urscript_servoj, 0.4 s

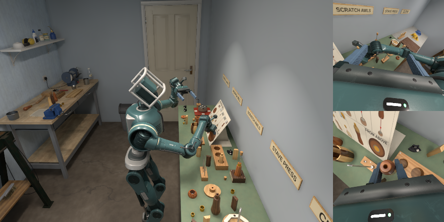R joints 65 -5 -60 75 -136 76 19, 544 159 180, 39 43 -81, 73 -68 -1, 34. L joints 61 53 -3 135 -80 81 27, 348 153 482, 53 -77 -35, -79 -60 12, 110. Torso joints 461. Base. Camera 254 -1254 1076, -5 89 -45, 100 4 -2
servoj([1.1321, -0.0862, -1.0516, 1.3008, -2.3699, 1.3351, 0.3283]) # right
rq_move(176) # right
servoj([1.0633, 0.9255, -0.0438, 2.3490, -1.3950, 1.4116, 0.4729]) # left
rq_move(0) # left
set_torso([0.461])
set_base([0.000, 0.000, 0.0000])

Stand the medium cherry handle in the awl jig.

servoj([1.0989, -0.0795, -1.0690, 1.1207, -2.4216, 1.1913, 0.3088]) # right
rq_move(254) # right
